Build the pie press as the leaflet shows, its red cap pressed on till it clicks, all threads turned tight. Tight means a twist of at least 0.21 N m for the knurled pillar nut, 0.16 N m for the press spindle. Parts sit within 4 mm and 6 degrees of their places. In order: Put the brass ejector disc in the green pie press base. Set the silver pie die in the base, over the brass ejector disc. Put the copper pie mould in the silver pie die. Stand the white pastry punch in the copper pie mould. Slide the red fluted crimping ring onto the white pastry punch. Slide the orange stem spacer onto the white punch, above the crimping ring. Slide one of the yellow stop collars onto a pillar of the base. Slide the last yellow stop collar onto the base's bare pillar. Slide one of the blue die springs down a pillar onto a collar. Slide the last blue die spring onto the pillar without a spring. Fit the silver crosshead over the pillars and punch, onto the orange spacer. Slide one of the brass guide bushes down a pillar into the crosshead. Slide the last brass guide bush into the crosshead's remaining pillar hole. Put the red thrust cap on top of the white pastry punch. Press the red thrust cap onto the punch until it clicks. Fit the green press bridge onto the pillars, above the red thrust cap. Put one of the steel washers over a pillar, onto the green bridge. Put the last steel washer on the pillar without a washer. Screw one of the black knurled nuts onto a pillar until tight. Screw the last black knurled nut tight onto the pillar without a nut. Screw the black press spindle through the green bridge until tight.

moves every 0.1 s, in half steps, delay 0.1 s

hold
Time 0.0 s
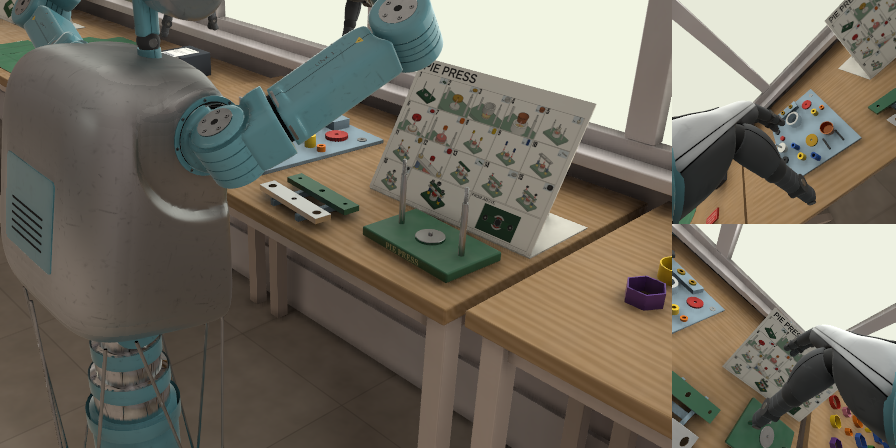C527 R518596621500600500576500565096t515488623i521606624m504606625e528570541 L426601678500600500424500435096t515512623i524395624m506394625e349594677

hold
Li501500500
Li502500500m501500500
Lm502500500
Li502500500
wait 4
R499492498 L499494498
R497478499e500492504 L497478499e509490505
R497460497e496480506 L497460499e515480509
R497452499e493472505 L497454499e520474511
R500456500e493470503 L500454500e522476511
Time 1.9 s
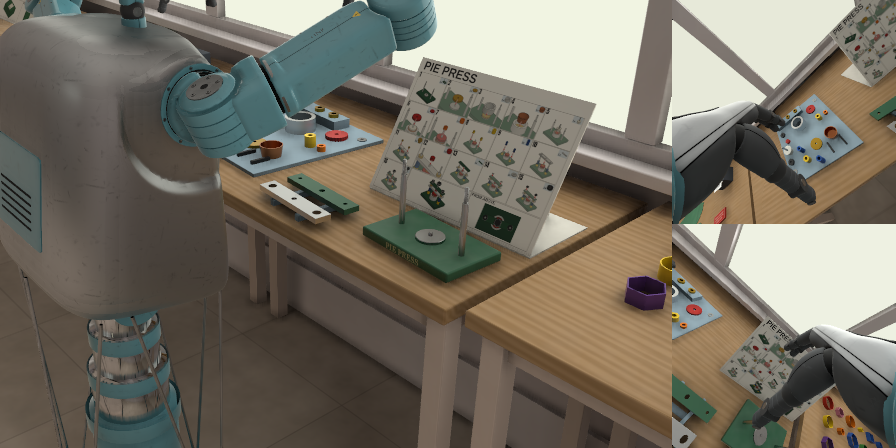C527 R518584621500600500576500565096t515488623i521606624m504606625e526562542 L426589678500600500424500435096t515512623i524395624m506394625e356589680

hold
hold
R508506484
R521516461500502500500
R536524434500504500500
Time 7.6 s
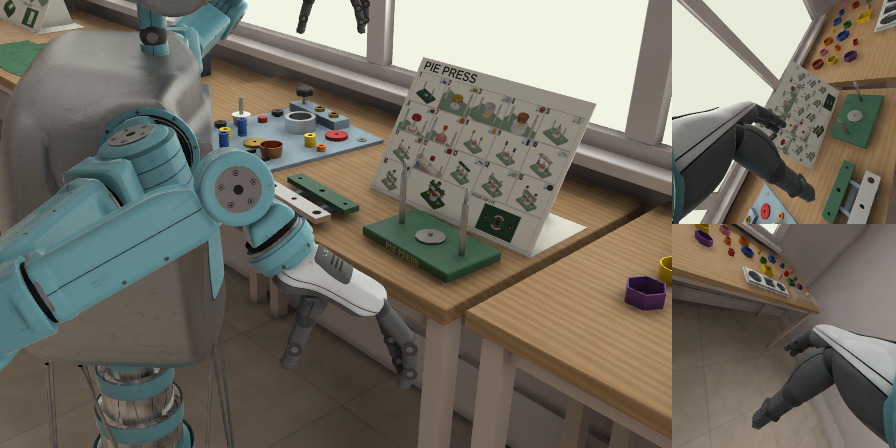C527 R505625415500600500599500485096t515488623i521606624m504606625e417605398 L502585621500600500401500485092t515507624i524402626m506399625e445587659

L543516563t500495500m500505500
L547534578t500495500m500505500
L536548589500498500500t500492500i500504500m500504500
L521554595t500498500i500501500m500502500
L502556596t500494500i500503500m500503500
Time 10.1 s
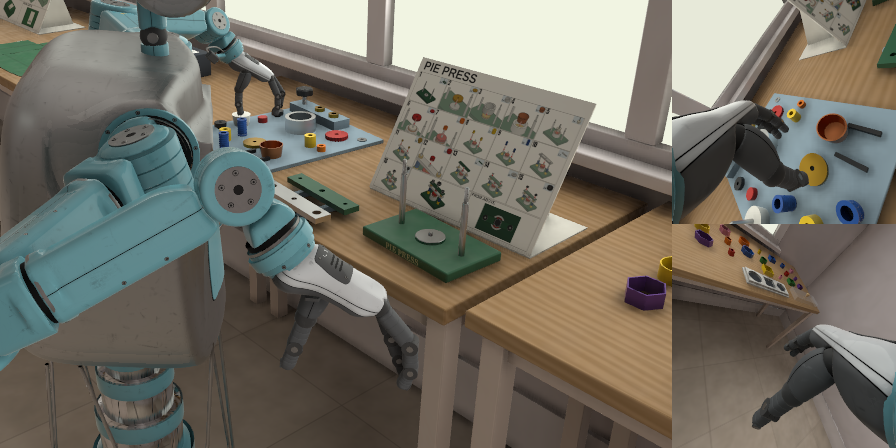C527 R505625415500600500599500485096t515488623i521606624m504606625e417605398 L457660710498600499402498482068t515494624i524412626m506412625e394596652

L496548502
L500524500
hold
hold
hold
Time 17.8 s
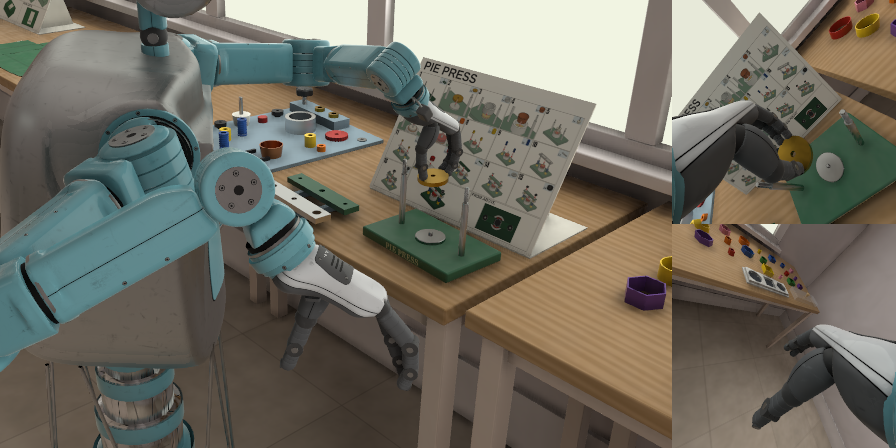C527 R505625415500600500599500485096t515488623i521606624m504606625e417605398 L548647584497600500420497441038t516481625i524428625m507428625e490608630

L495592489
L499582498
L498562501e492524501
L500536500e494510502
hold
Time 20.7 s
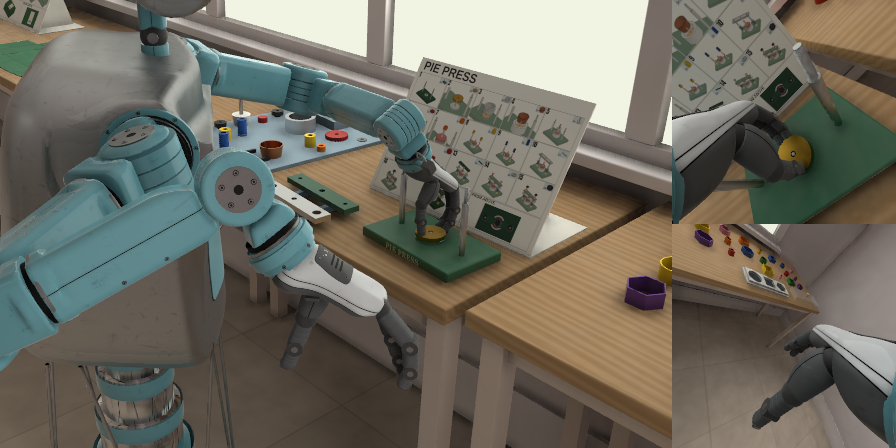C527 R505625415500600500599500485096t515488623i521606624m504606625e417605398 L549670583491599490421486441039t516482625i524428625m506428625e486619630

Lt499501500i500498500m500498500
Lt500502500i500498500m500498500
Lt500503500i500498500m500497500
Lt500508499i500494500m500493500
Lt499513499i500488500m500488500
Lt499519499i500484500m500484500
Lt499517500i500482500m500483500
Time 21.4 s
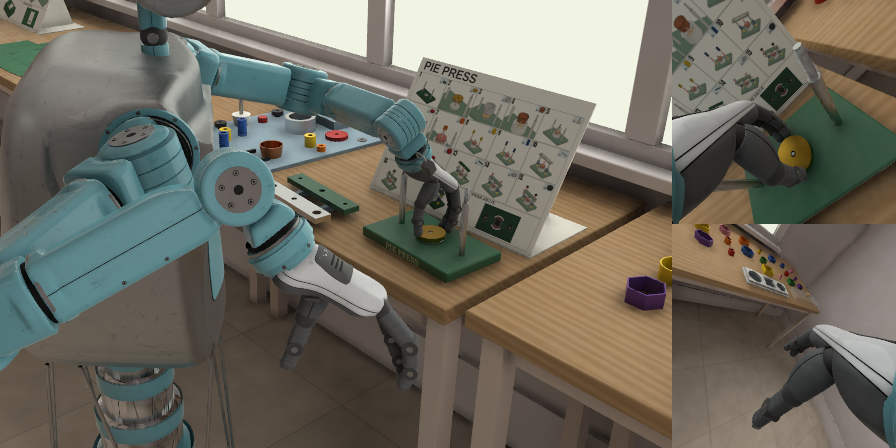C527 R505625415500600500599500485096t515488623i521606624m504606625e417605398 L549670583490599490421486441065t515494624i524415626m506415625e486619630

Lt500514500i500484500m500484500
Lt500507500i500490500m500490500
Lt500502500
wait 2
Lm500499500
L500498500
L500496500
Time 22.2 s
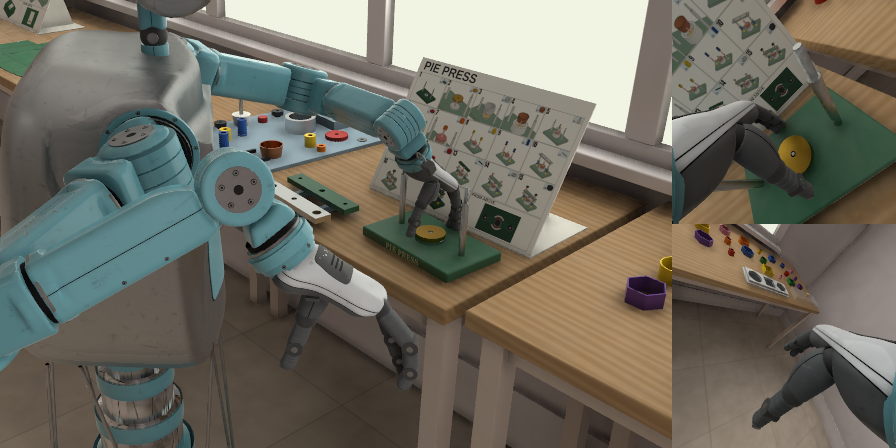C527 R505625415500600500599500485096t515488623i521606624m504606625e417605398 L549670583490599490421486441093t515507624i524399626m506399625e486619630

L500490500
L500474500
L500452500
L500424500
L498404501
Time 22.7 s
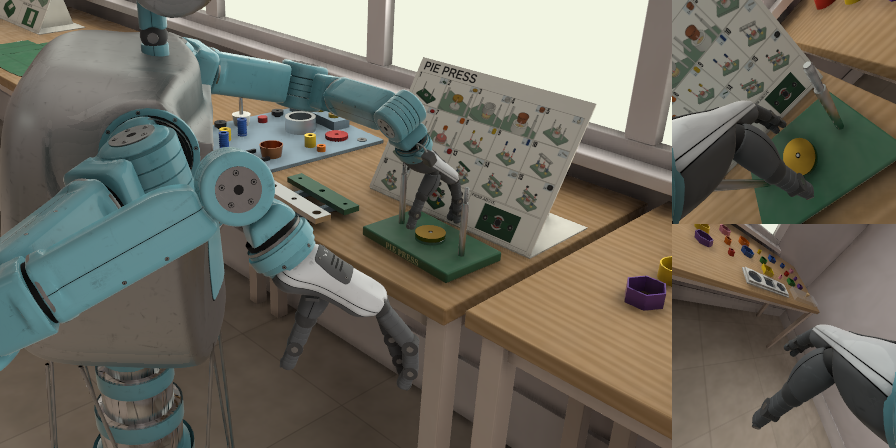C527 R505625415500600500599500485096t515488623i521606624m504606625e417605398 L549664583491599490420486441093t515507624i524399626m506399625e487617630

L498396505
L494402513500498500500e506448509
L486418534502496499500e491446525
L475438555502494499500e475448538
L464462577502492499500e452466556
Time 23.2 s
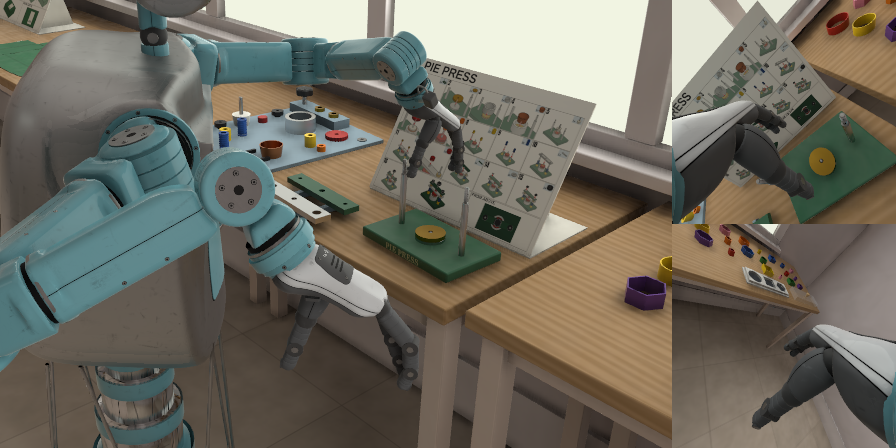C527 R505625415500600500599500485096t515488623i521606624m504606625e417605398 L547640587491599490421487440093t515507624i524399626m506399625e488605633

L460480592502490499500e435484563
L456498600502488499500e426498562
L454508600502486499500e420502558
L454514600502486499500e419502550
L454516600502486499500e417500545
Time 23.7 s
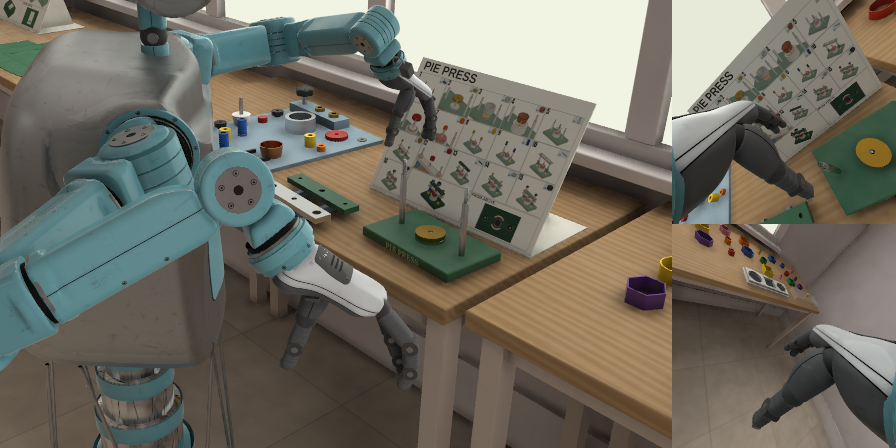C527 R505625415500600500599500485096t515488623i521606624m504606625e417605398 L537635610494599490427489432093t515507624i524399626m506399625e471600649

L454516600504486498500e414496539
L454518600504486498500
L456516600504486498500
L456516600502486499500
L456514600502484499500
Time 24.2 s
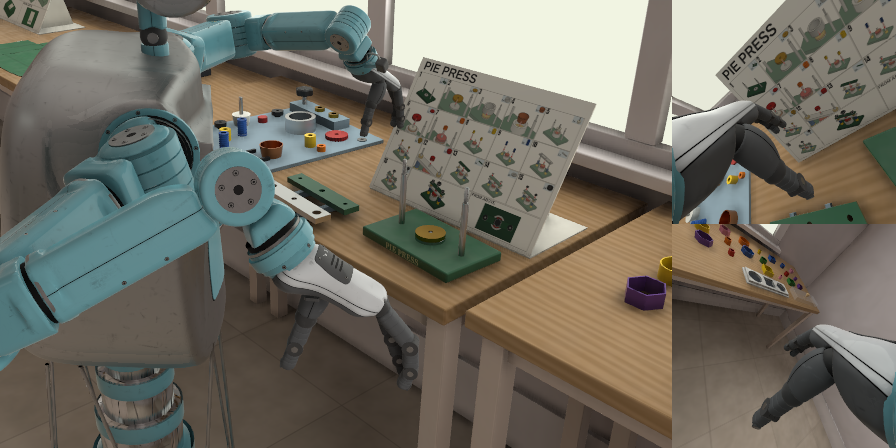C527 R505625415500600500599500485096t515488623i521606624m504606625e417605398 L524640640496600492437492422093t515507624i524399626m506399625e444599660

L454516600504484498500
L454516599504486498500
L454516599504484498500
L456516600504484498500
L456516600504484500500
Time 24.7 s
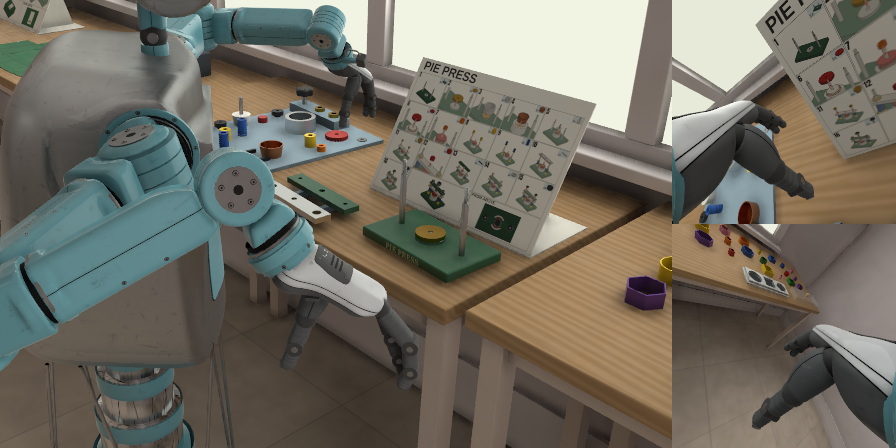C527 R505625415500600500599500485096t515488623i521606624m504606625e417605398 L514643664498600494448494415093t515507624i524399626m506399625e429596661

L456514600504486500500
L454514600504486498500
L454516600504486498500
L455516598504484498500
L456516600504486498500
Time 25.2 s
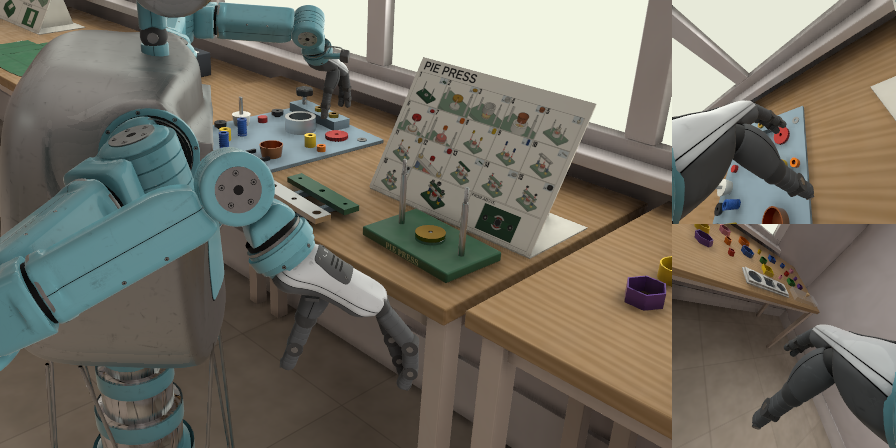C527 R505625415500600500599500485096t515488623i521606624m504606625e417605398 L501648693499600497461497408093t515507624i524399626m506399625e418593660

L456516600504486498500
L454516600504486500500
L455518598504486500500
L457522597504488498500
L458528594504490498500
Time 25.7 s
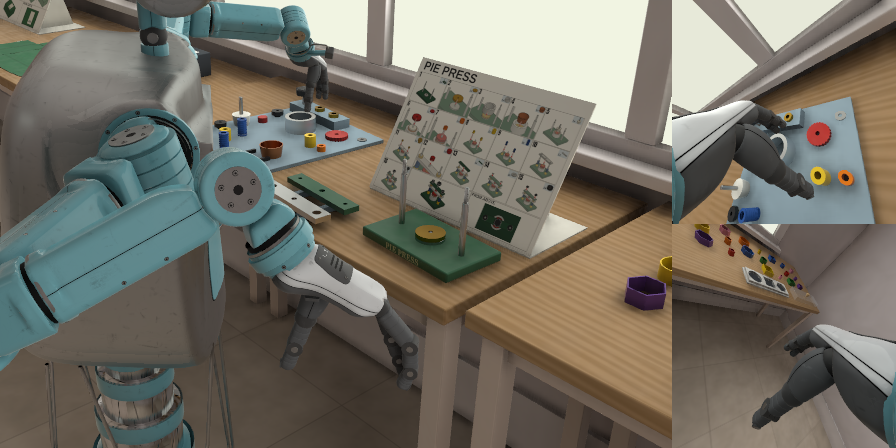C527 R505625415500600500599500485096t515488623i521606624m504606625e417605398 L491652717500600499472499404093t515507624i524399626m506399625e419593660

L463536584503490501500
L471542568503492501500
L482542542
L491534521502498499500
L499518507
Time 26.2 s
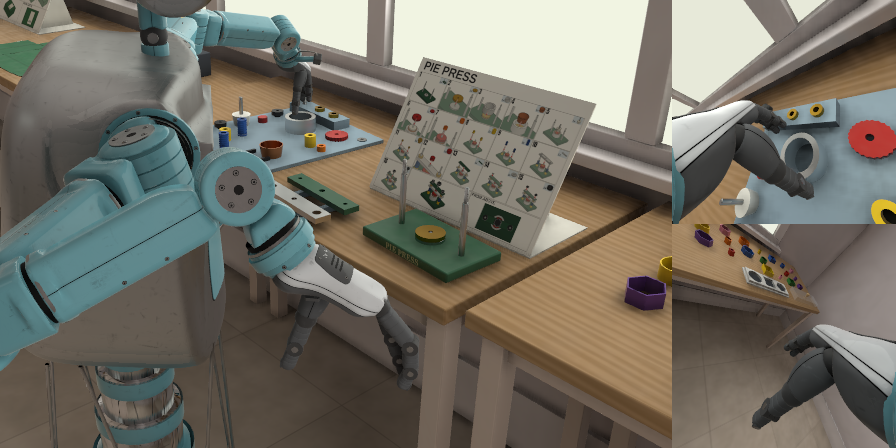C527 R505625415500600500599500485096t515488623i521606624m504606625e417605398 L482661737500600501479501402093t515507624i524399626m506399625e426598661

hold
hold
L500500500
hold
L500504500
L502518499
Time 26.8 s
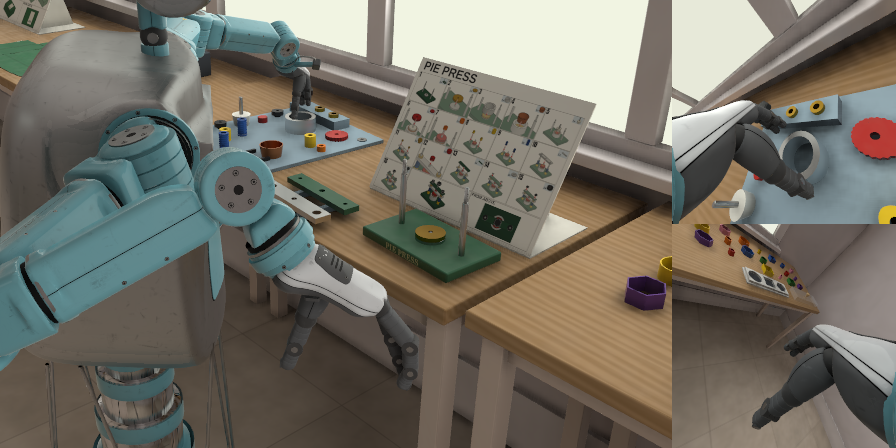C527 R505625415500600500599500485096t515488623i521606624m504606625e417605398 L482664738500600501479501402093t515507624i524399626m506399625e427599661

L504530500
L503534501
L500530500503500501500
hold
L500504500500500500500
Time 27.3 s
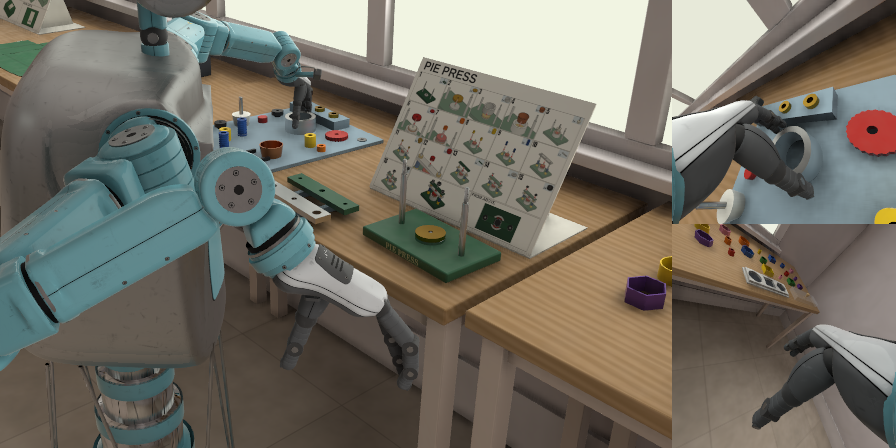C527 R505625415500600500599500485096t515488623i521606624m504606625e417605398 L482671738500600502479502402093t515507624i524399626m506399625e430601661

hold
hold
Lt500496500i500503500m500504500
Lt500495500i500504500m500505500
Lt500495500i500504500m500505500
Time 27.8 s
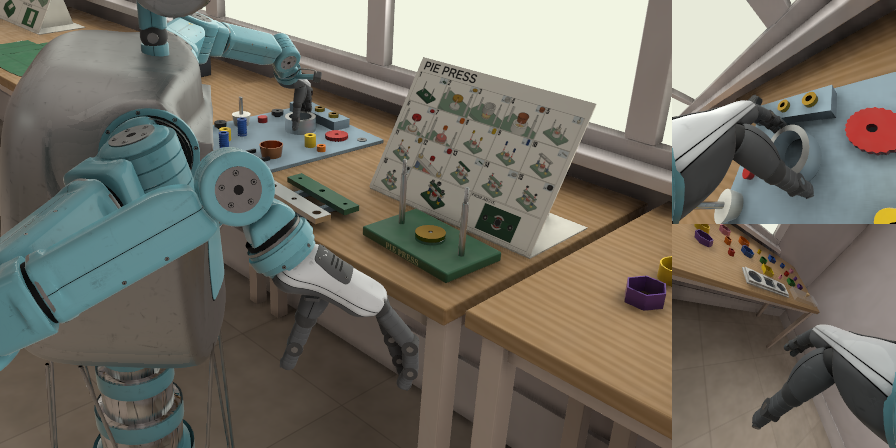C527 R505625415500600500599500485096t515488623i521606624m504606625e417605398 L482671738500600502479502402087t515504624i524402626m506402625e430601661

Lt500495500i500504500m500505500
Lt500495500i500504500m500505500
Lt500495500i500504500m500505500
Lt500495500i500503500m500505500
Lt499500500i500503500m500505500
Lt500501500i500504500m500501500
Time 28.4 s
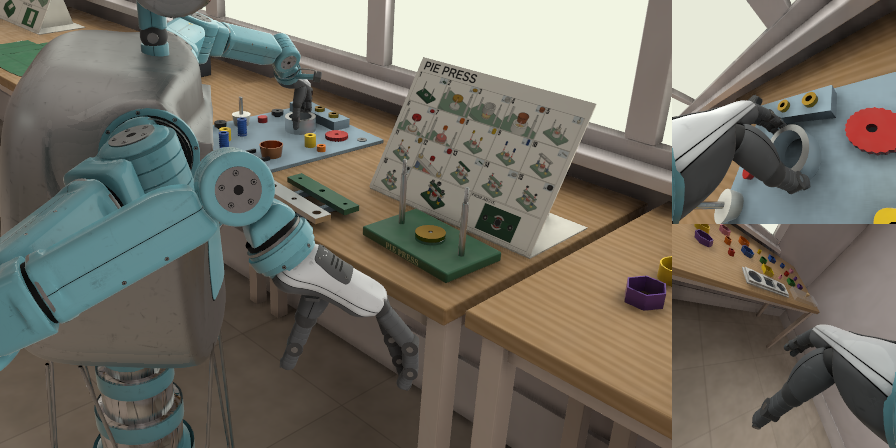C527 R505625415500600500599500485096t515488623i521606624m504606625e417605398 L482671738500600502479502402074t515499624i524410626m506409625e430601661

Lm500499500
Li500504500m500499500
Lt500497500i500499500m500502500
Lt500489500i500503500m500506499
Lt501481500i499507500m500509499
L500494500t501479500i499510500m500510499
L502476499t501478499i499511500m500512499
L507454495t501479499
L518432482500502500500
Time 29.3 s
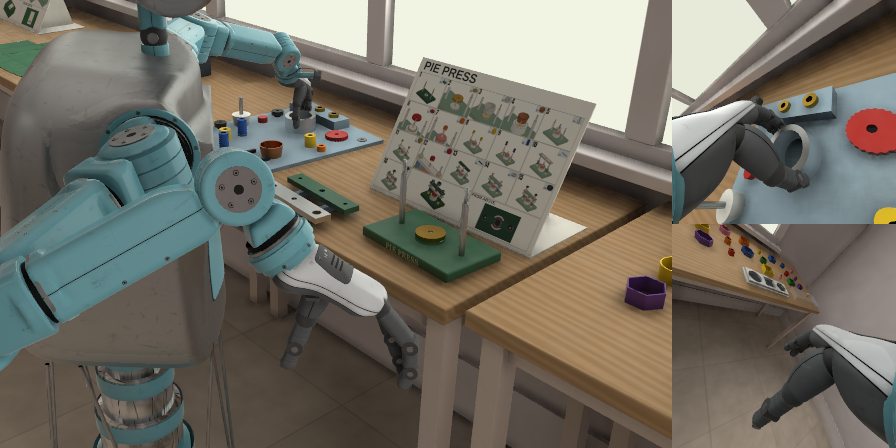C527 R505625415500600500599500485096t515488623i521606624m504606625e417605398 L482669738500600502479502402070t515496625i524411626m506410625e429601661

L533422465500506500500
L547428444500508500500
L555442428500510500500
L559458416500510500500
L558470408500512500500
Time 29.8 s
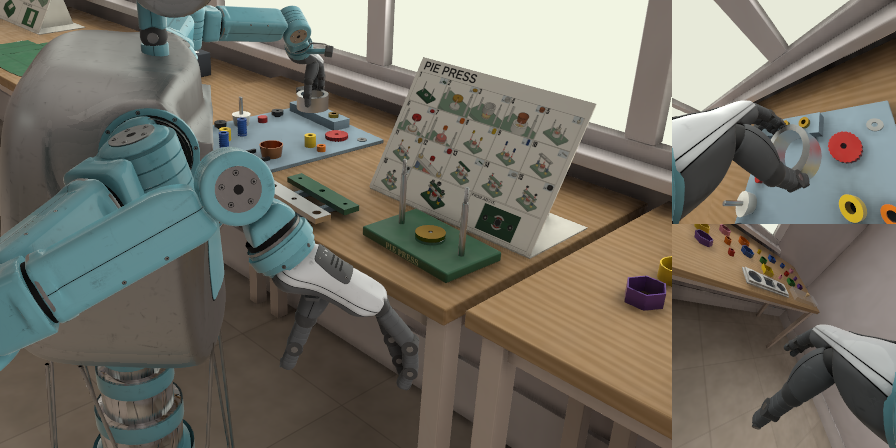C527 R505625415500600500599500485096t515488623i521606624m504606625e417605398 L493651724500600502473502404070t515496625i524411626m506411625e424595661

L555478402500514500500
L553482401498514501500
L548484401497514499500
L548484399497514499500
L545482398500514500500
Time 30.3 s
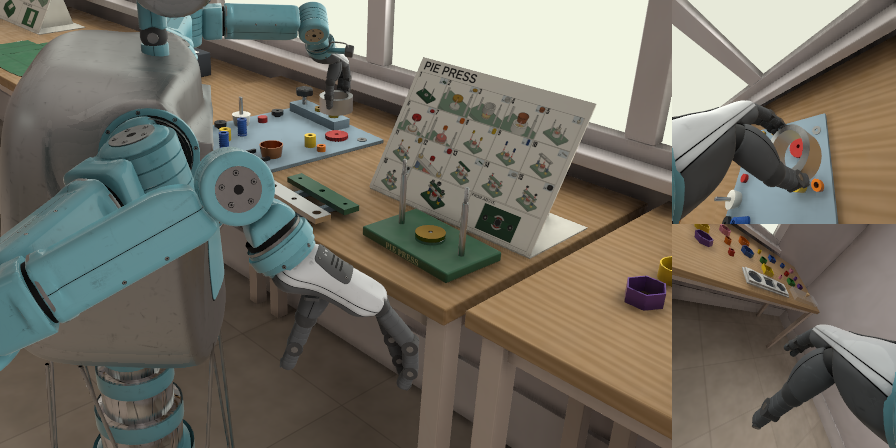C527 R505625415500600500599500485096t515488623i521606624m504606625e417605398 L507645698501600502462502408070t515496625i524411626m506411625e425595661

L545482398500514500500
L542482397498516501500
L542482397498516501500e538508502
L542482397498516501500e543508500
L542482397500514500500e553506498
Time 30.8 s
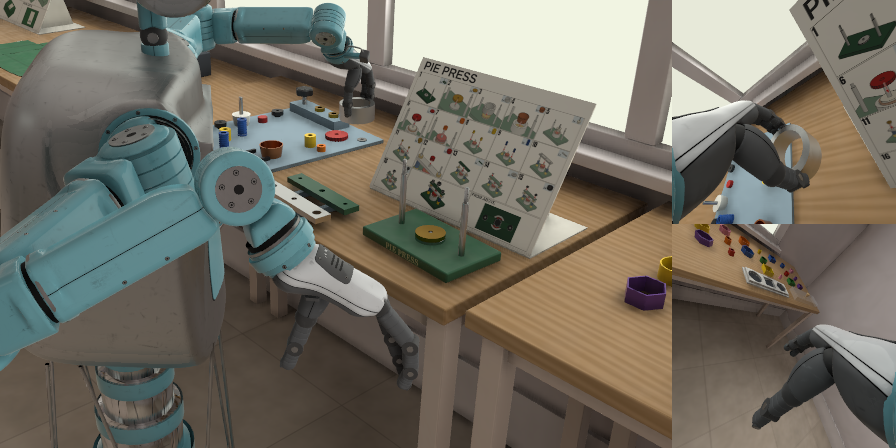C527 R505625415500600500599500485096t515488623i521606624m504606625e417605398 L517641674501600502451502413070t515496625i524411626m506411625e431597661

L540484395500514500500
L538482396500516500500
L537482394498516501500
L537482394498516501500
L537482394498514501500
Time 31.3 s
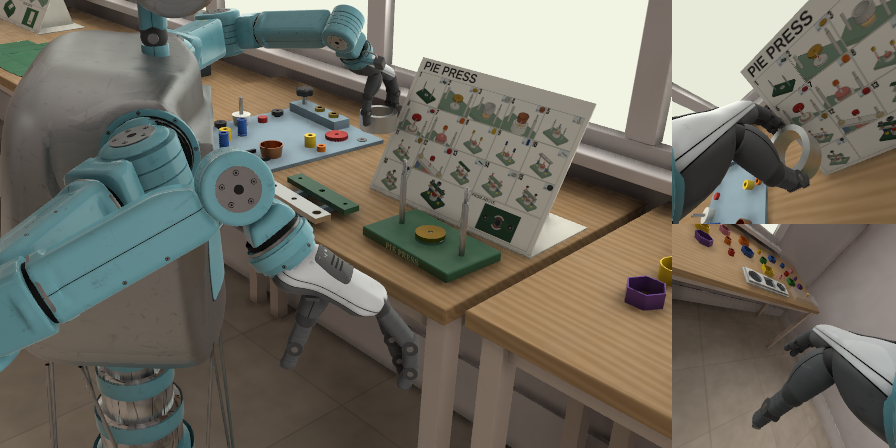C527 R505625415500600500599500485096t515488623i521606624m504606625e417605398 L528636643501600502438502421070t515496625i524411626m506411625e451600658

L537482394500514500500
L537482394500514500500
L535482395500514500500e582496458
L535484395500514500500e577492456
L535486395500514500500t500479499e575480450
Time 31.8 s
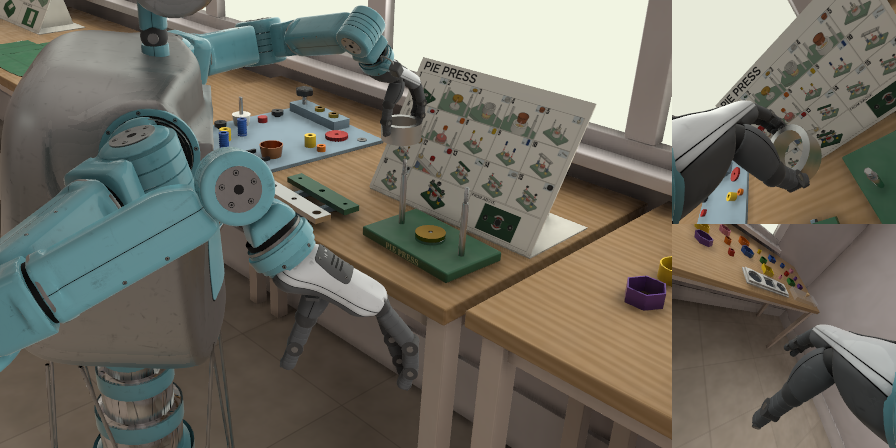C527 R505625415500600500599500485096t515488623i521606624m504606625e417605398 L536633618501600502430502429070t515496625i524411626m506411625e468601651

L534492393498514501500e570466448
L533500396498512501500e566468443
L531518406499510498500e558492442
L527538418499508498500e549514446
L518562443500506500500e532530461
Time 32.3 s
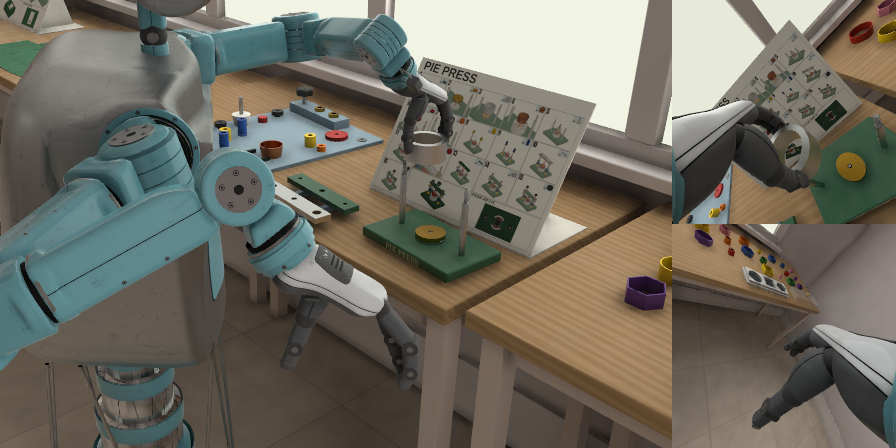C527 R505625415500600500599500485096t515488623i521606624m504606625e417605398 L545632591501600502422502437070t515496625i524411626m506410625e486596636

L510578466500504500500e515538479
L505588485e501544493
L501584497e495542498
L500566500e494532500
L500544500
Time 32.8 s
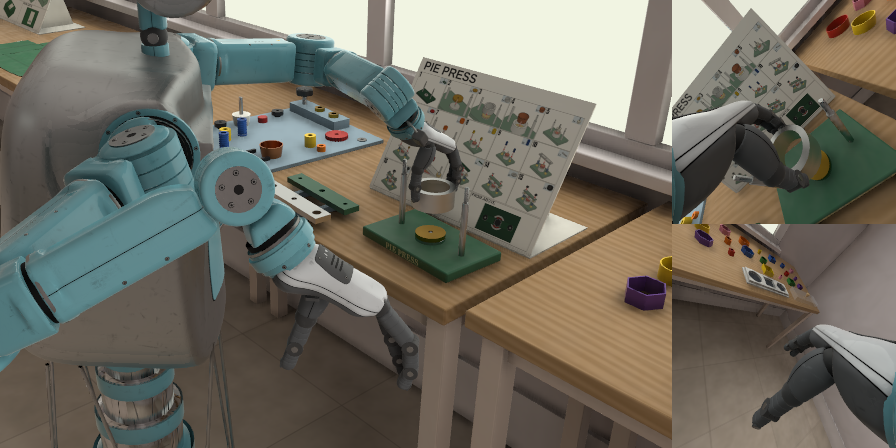C527 R505625415500600500599500485096t515488623i521606624m504606625e417605398 L548654582501600502420502440070t515496625i524411626m506410625e490607630

L500520500
L500504500
hold
hold
L498500501
L498504501
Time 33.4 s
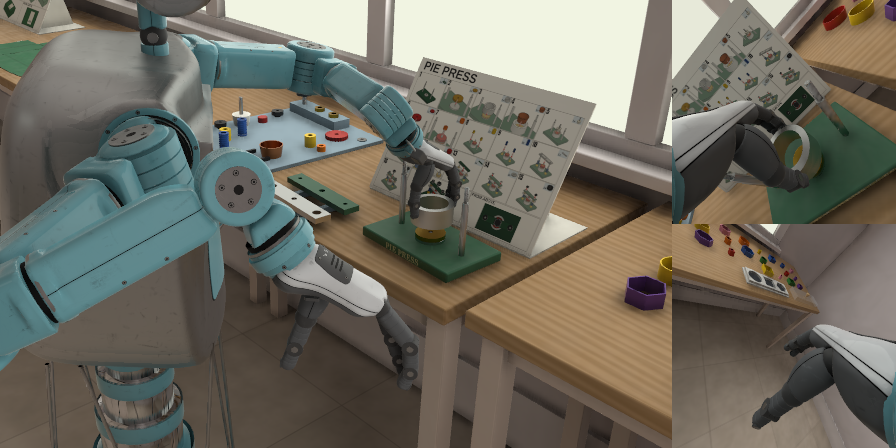C527 R505625415500600500599500485096t515488623i521606624m504606625e417605398 L548658582502600501420502440070t515496625i524411626m506410625e490608630

L500508500498500501500
L499510498
L499510498
L499510498
L500510500
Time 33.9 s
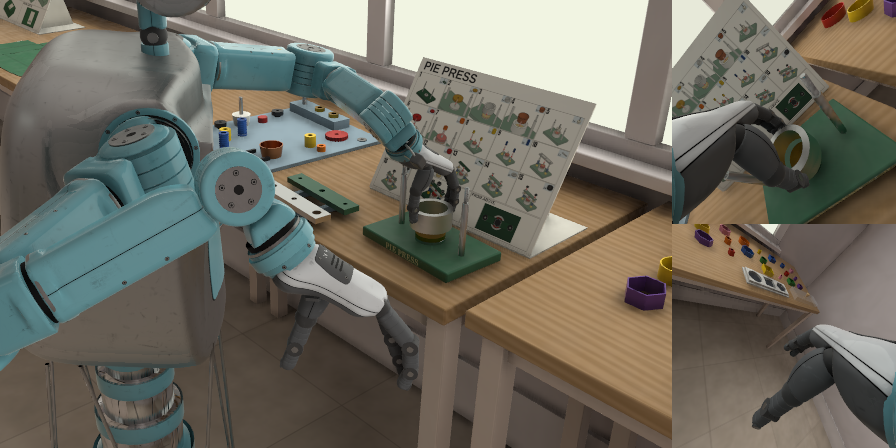C527 R505625415500600500599500485096t515488623i521606624m504606625e417605398 L548661582501600501420501440070t515496625i524411626m506410625e489610630

L500510500
L500510500
L500512500
L500512500
L500510500
